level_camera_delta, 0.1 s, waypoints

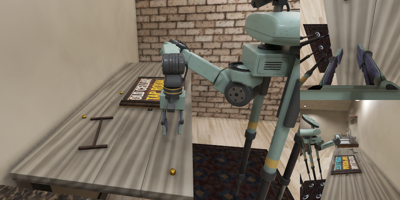R 68 404 603, 0 100 1, -98 0 19, 40. Base. Camera 479, -2 42 91, 100 4 0

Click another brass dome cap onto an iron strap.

R490500430499501500500 B500500500
